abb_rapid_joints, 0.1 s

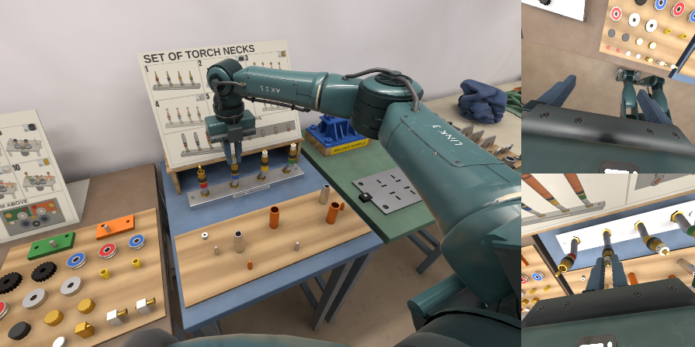R joints 91 26 -92 66 -89 89 -138, 580 -167 945, 0 0 -100, -2 -100 0, 14. L joints 5 107 12 124 113 -94 36, 314 364 1067, 0 0 -100, 0 -100 0, 110. Torso joints 377. Base. Head -24 41. Camera 106 -34 1314, 69 -31 -65, -41 -91 0
T_ROB_R: MoveAbsJ [91.1,25.8,-91.9,66.2,-88.6,89.0,-138.2], vmax, fine, tool0;
T_ROB_R: g_MoveTo 13.8;
T_ROB_L: MoveAbsJ [4.9,106.9,11.6,124.2,113.3,-93.8,36.0], vmax, fine, tool0;
T_ROB_L: g_MoveTo 110.0;
Set_torso [377.3];
Set_base [0.0,0.0,0.0];
Set_head [-24.0,40.9];

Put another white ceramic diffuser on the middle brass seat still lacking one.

T_ROB_R: MoveAbsJ [90.8,25.8,-92.0,66.2,-88.7,88.7,-138.2], vmax, fine, tool0;
T_ROB_R: g_MoveTo 7.4;
Set_base [-0.1,-0.1,0.0];
